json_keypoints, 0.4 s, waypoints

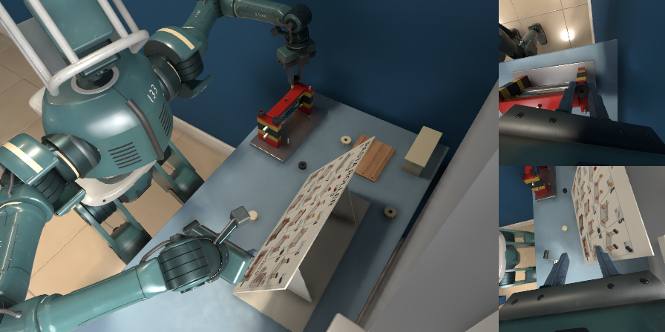R 458 -90 278, -7 57 -82, 100 5 -5, 50. L 214 524 141, -1 0 -100, 41 91 0, 25. Base. Camera 695 -306 950, -39 46 -80, 81 58 -7
{"right": {"points": [465.9, -158.3, 376.5, 422.5, -92.1, 279.7, 492.7, -88.8, 276.1]}, "left": {"points": [215.3, 523.6, 261.3, 223.6, 544.3, 141.3, 205.3, 503.5, 141.3]}, "base": [0.0, 0.0, 0.000]}

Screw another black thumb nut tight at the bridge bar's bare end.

{"right": {"points": [465.8, -158.3, 376.8, 422.5, -92.1, 279.9, 492.7, -88.8, 276.3]}, "left": {"points": [215.3, 524.0, 261.3, 230.8, 527.6, 141.2, 198.4, 520.2, 141.4]}, "base": [-0.1, -0.2, 0.000]}
